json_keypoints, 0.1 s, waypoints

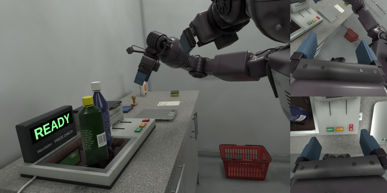R 685 -133 253, 46 7 -89, 11 -99 -1, 94. L 404 172 391, 39 -87 -29, -84 -47 26, 94. Camera 380 702 374, 33 -92 -22, -94 -31 -10
{"right": {"points": [630.7, -141.0, 359.6, 678.9, -76.7, 253.9, 691.9, -189.6, 252.3]}, "left": {"points": [356.9, 277.1, 426.0, 355.9, 145.8, 405.9, 452.1, 199.0, 376.1]}}

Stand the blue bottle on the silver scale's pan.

{"right": {"points": [648.8, -83.3, 396.3, 690.6, -12.5, 292.2, 718.1, -122.3, 290.1]}, "left": {"points": [357.7, 276.9, 426.0, 356.6, 145.6, 406.0, 452.9, 198.9, 376.1]}}
